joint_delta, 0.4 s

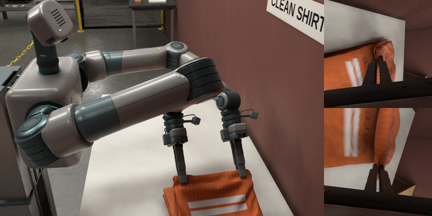R joints 112 2 -124 117 -77 92 96, 461 -130 1001, 9 -64 -76, 10 -75 65, 7. L joints 92 19 -103 87 -72 39 67, 669 -110 996, 9 -64 -76, 10 -75 65, 8. Torso joints 744. Base. Camera 332 -958 1733, 7 87 -48, 100 -8 -1

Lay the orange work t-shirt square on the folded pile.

R462444495454499502522498 L466545503521498483456497 B500500500
